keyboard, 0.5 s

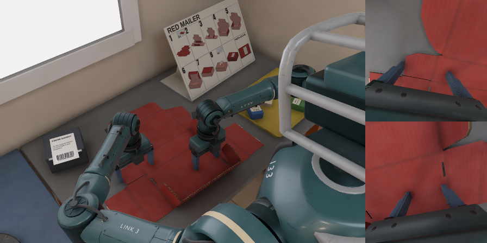R 70 821 673, 0 100 0, 79 0 62, 76. L -157 822 634, 2 100 2, 79 -2 62, 103. Base. Camera 836, -1 69 72, 100 1 0

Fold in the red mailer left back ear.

L> d7 r26 w5 x3
